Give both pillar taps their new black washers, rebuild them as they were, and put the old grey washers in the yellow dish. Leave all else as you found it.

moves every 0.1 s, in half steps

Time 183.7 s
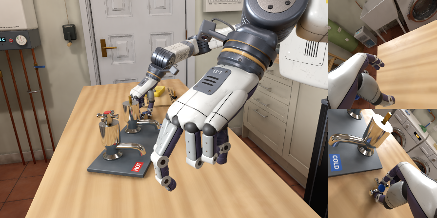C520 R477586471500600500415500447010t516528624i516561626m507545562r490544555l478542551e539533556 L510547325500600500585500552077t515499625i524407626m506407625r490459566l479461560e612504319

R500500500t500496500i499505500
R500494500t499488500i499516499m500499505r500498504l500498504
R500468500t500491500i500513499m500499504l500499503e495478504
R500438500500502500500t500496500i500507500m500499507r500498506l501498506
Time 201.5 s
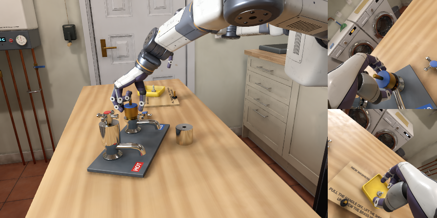C520 R495552534500600500401500486025t515519625i515574625m507544574r490541566l478539559e583520589 L471567439500600499597500475045t515483624i524423626m506423625r490461564l479461560e538491369

L498498501503580500500r500499501
L498500501502576499500r500499501
L497500500502574499500
L497500500500572500500e501568479
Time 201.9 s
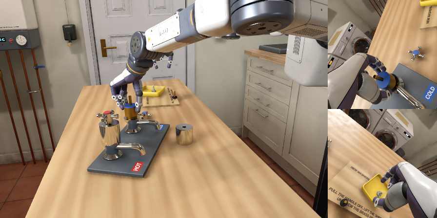C520 R495552534500600500401500486025t515519625i515574625m507544574r490541566l478539559e583520589 L471566440501600500573499432045t515483624i524423626m506423625r490460566l479461560e540495364

L499502498500572500500e498592484
Re501494502 L500502497500580500500e491604502
L499500498500590500500e485602529
Re500508500 L500502500501600502500e472594559
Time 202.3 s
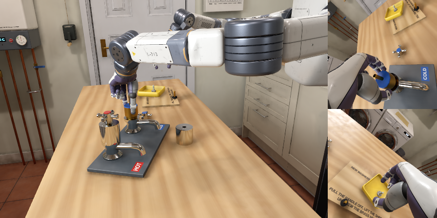C520 R495552534500600500401500486025t515519625i515574625m507544574r490541566l478539559e583519589 L471566439501600499527499404045t515483624i524423626m506423625r490460566l479461560e539513364

L500500500501614502500
L500502500500620500500
L500498503500612500500
L501496504500588500500
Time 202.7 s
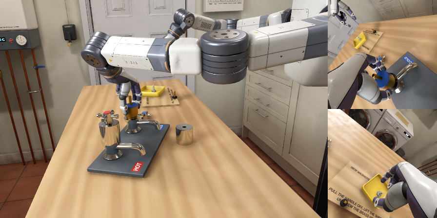C520 R495552534500600500401500486025t515519625i515574625m507544574r490541566l478539559e583520589 L471567439501600500456501410045t515483624i524423626m506423625r490460566l479461560e531520384

L501496502500552500500
hold
hold
L499498498
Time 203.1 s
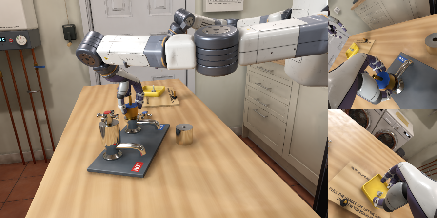C520 R495552534500600500401500486025t515519625i515574625m507544574r490541566l478539559e583520589 L471567439501600500443501418045t515483624i524423626m506423625r490460566l479461560e528518394

L498498501498500501500
hold
hold
L498500501
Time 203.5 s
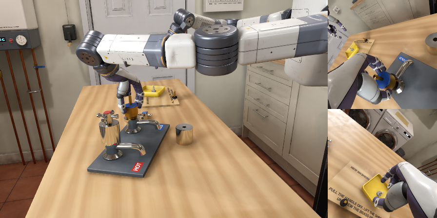C520 R495552534500600500401500486025t515519625i515574625m507544574r490541566l478539559e583520589 L471566439500600500443500418045t515483624i524423626m506423625r490460566l479461560e528518394

hold
hold
hold
L500500500500498500500t500496501i500506500m500505500
hold
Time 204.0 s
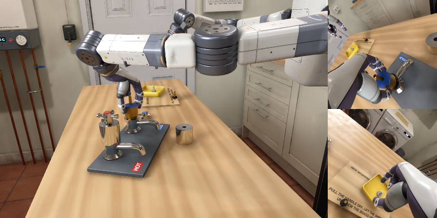C520 R495552534500600500401500486025t515519625i515574625m507544574r490541566l478539559e583520589 L470566440500600500443500418041t515482625i524426626m506426625r490460566l479461560e528518395

L500500500500494500500t500495500i500506500m500505500
L500500500500488500500t500494500i500501500m500500499e503496478
L500500500500464500500t500495499i499504499m500502499
L499500498500436500500t501486497i499507498m500506498r500500498l500500498
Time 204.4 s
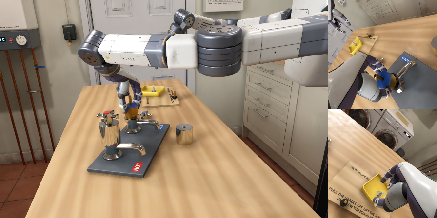C520 R495553534500600500401500486025t515519625i515574625m507544574r490541566l478539559e583520589 L470566440500600499456499410036t514479625i524428626m506428625r490460566l479461560e529518390

L500500497500404500500t503479494i498512497m500510497r500500497l500500497
L502498499500388500500t504478494r500500497l501500497e548500375
L502498499501386502500t504478494i498513497m500509497r500500497l501499497e545480393
L501498502501396502500m500509498r500500497
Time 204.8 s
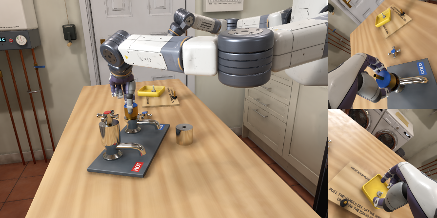C520 R495552534500600500401500486025t515519625i515574625m507544574r490541566l478539559e583520589 L470567439501600499525499403033t514477624i524428625m506429624r490460562l479460556e537518368

L501498502501404502500r500500497l500500498e529460443
Re501502502 L501498502501410502500r500500497l500500498
L501498502501412502500
L500498503500414500500r500499498l500499498
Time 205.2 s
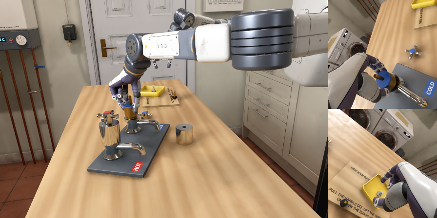C520 R495552534500600500401500486025t515519625i515574625m507544574r490541566l478539559e583520589 L471567439500600500575500434033t513478624i524429625m506430625r490460558l479460554e541510360

L501498504500412500500
L501498504498410501500
L498498504498402501500t506479494m500509497r499499499l500499498
L498498504498388501500e466486564
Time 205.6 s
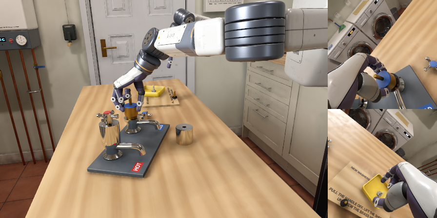C520 R495552534500600500401500486025t515519625i515574625m507544574r490541566l478539559e583520589 L471567439501600501599499490033t514478624i524429625m506430625r490459557l478459551e539507364

L498498504498376501500
L498498504497370500500r500499499
L496498505497366500500e458506617
L496498505497366500500
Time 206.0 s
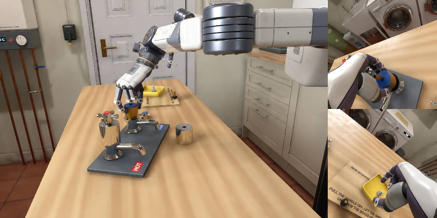C520 R495552534500600500401500486025t515519625i515574625m507544574r490541566l478539559e583520589 L471566439500600501573499568034t513478624i524429625m506430624r490458556l478458551e531507381

L496500505497368500500e472508629
Re499500498 L498500504499368498500e482486632
L497498502497374500500t507477495r500499500e490480628
L495498504497388500500
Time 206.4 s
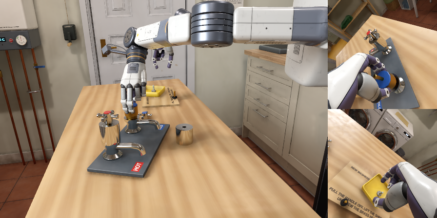C520 R495552534500600500401500486025t515519625i515574625m507544574r490541566l478539559e583520589 L471566439500600500498500600033t513478624i524429625m506430625r490457556l478458551e527506404

L497498502499412498500
L496500501500448500500
L497500500
hold
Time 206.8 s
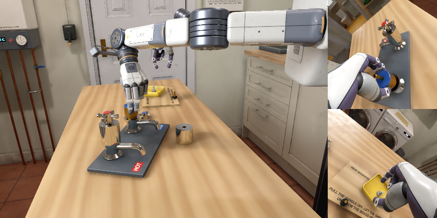C520 R495552534500600500401500486025t515519625i515574625m507544574r490541566l478539559e583520589 L471566440500600500467500595033t514477624i524428625m506429625r490457556l478458551e528509415

hold
Lt506481495i499512497
L494500499500508500500t503491498i499505499m500504499
L494500499500534500500t500501500i500499500m500499500e498482474
L494498499500566500500t500503500i500498500m500497500
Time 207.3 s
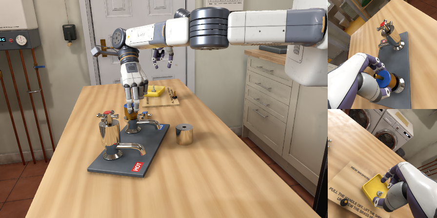C520 R495552534500600500401500486025t515519625i515574625m507544574r490541566l478539559e583520589 L471566440500600500475500597035t514478624i524427625m506428625r490457556l478458551e527508413

L496498498500598500500t500505500i500496500m500496500
L497500500500620500500t501506500i500495500m500495500r500501502l500501501e507458400
L500498500500630500500t500503500i500497500m501496500r500500504l501502505
L503498500500630500500i500499500m501499500r500501503l500501504e520466391
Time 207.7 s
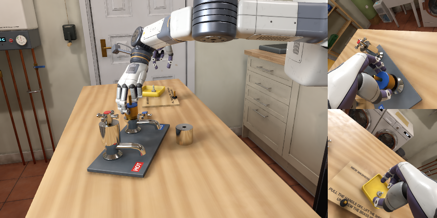C520 R495552534500600500401500486025t515519625i515574625m507544574r490541566l478539559e583519589 L470566440500600500546500589046t515484624i524422626m506423625r490458558l478460552e528500395

L503498500500630500500i500501500r500503504l501502504
L500500500500632500500m500501500r500502504l500501504e535486388
L500500500500632500500r500502504l501501504
L500498500500630500500r500500502e542502403
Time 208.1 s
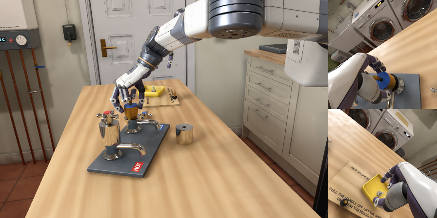C520 R495552534500600500401500486025t515519625i515574625m507544574r490541566l478539559e583520589 L470566440501600499597500523046t515484624i524423626m507423625r490460563l479461558e534498375

L500498500500616500500r500500502e536498428
L499498498503598500500
L497500500503586500500r500500502
L497500500503580500500
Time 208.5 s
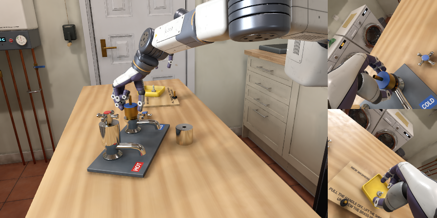C520 R495552534500600500401500486025t515519625i515574625m507544574r490541566l478539559e583520589 L471566440500600499589499454046t515484624i524423626m506423625r490460565l479461559e540499363

L497500500500578500500
L497500500500578500500
L498500501500582500500e490570507
L498500501500590500500e487592522
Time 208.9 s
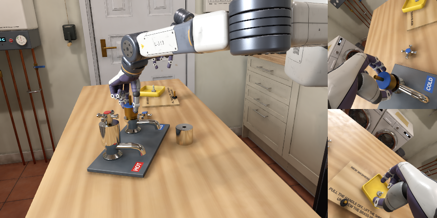C520 R495552534500600500401500486025t515519625i515574625m507544574r490541566l478539559e583520589 L470566440500600499555499416046t515484624i524423626m506423625r490460566l479461559e540507362

L499502498500598500500e478596547
L499502498500606500500
L500502500502616499500
L501500502502614499500
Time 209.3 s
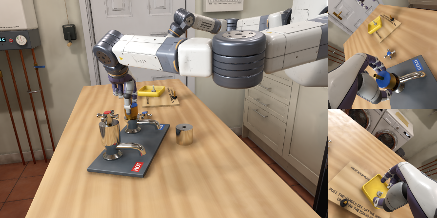C520 R495552534500600500401500486025t515519625i515574625m507544574r490541566l478539559e583520589 L470566439500600499489500401046t515484624i524423626m506423625r490460566l479461559e534520375

L502500503500602500500
L501498502498568501500
L500496500498534501500
hold
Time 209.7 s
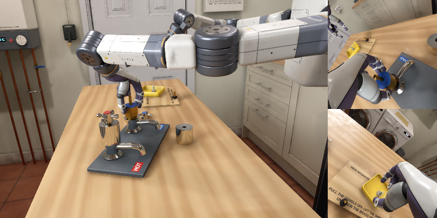C520 R495553534500600500401500486025t515519625i515574625m507544574r490541566l478539559e583520589 L471566440500600501443501418046t515484624i524423626m506423625r490460566l479461559e528518394

hold
hold
hold
Lt500498500i500503500m500502500
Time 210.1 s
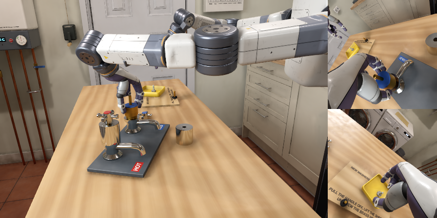C520 R495552534500600500401500486025t515519625i515574625m507544574r490541566l478539559e583520589 L471566440500600500443500418046t515484624i524423626m506423625r490460566l479461559e528518394

L500500500500498500500t500495500i500505500m500505500
L500500500500494500500i500505500
L500500500500488500500t500495500i500506500m500505500e503494478
L500500500500464500500t500501500i500506500m500505500
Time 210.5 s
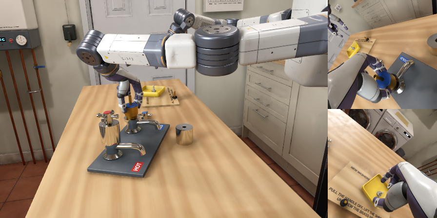C520 R495552534500600500401500486025t515519625i515574625m507544574r490541566l478539559e583520589 L471566440500600500446500416038t514481625i524428626m506428625r490460566l479461559e529518393

L499500498498434501500i500501500m500502500
L499500496500406500500t502491499i499504499m500502499r500499499
L499500496501388502500t503481496i498507498m500504498r500500497l500499498e545502378
L500498497501388502500t503476494i498511497m499508497l501500497e546482395
